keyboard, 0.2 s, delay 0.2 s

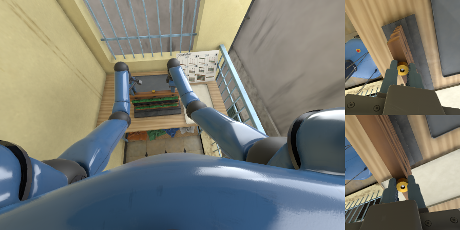R 6 700 563, 0 100 0, 16 0 99, 21. L -292 697 531, 0 100 0, 42 -1 91, 21. Base. Camera 988, 0 90 44, 100 0 0

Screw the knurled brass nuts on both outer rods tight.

R> s1 e20 x7 L> e20 x6
